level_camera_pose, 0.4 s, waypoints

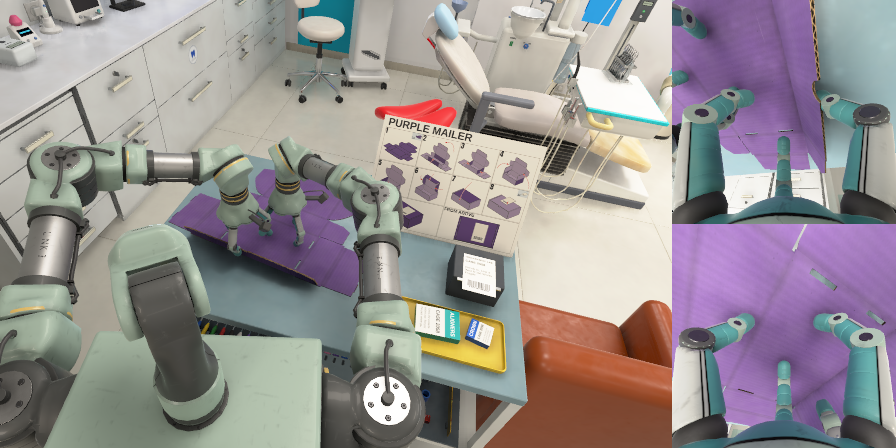R -62 792 788, 0 100 0, -40 0 -91, 76, tips 0 -46 147, 39 23 147, -40 23 146. L -164 748 717, 3 99 15, -15 15 -98, 75, tips 0 45 146, 39 -23 147, -39 -23 147. Base. Camera 809, 6 69 72, 100 -9 0
R485698447500600500460500409076t500500500i500500500m500500500 L459687429503599515485515402075t500500500i500500500m500500500 B500500500

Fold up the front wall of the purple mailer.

R485703447500600500460500408088t500499500i507505502m491503502 L448686437500599513504513401071t500495499
